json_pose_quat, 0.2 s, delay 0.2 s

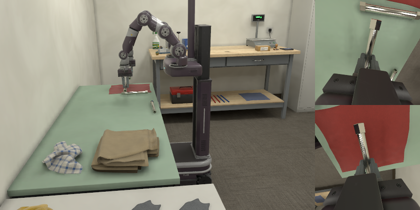R 424 -135 258, 0 1 -100, 100 0 0, 18. L 438 203 253, -1 0 -100, -100 1 1, 18. Base. Camera 290 2134 759, -4 -95 -32, -100 5 -2
{"right": {"position": [0.424, -0.135, 0.258], "rotation": [0.001, -0.706, -0.708, -0.004], "gripper": 0.018}, "left": {"position": [0.438, 0.203, 0.253], "rotation": [0.004, 0.705, -0.709, -0.005], "gripper": 0.018}, "base": [0.000, 0.000, 0.000]}

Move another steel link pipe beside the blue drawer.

{"right": {"position": [0.423, -0.135, 0.258], "rotation": [0.000, -0.706, -0.708, -0.003], "gripper": 0.009}, "left": {"position": [0.437, 0.202, 0.253], "rotation": [0.005, 0.705, -0.709, -0.004], "gripper": 0.009}, "base": [-0.012, -0.064, -0.001]}
